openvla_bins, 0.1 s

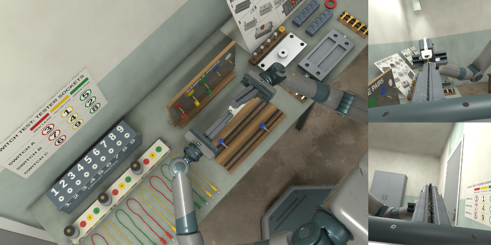R 183 -69 1582, -66 46 -60, -71 -64 30, 6. L 161 -25 1619, 69 -71 12, 71 64 -30, 1. Base. Camera 1813, -8 -34 -94

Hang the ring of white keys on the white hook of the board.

129 128 129 124 125 130 0 129 127 128 140 139 123 0 128 128 128
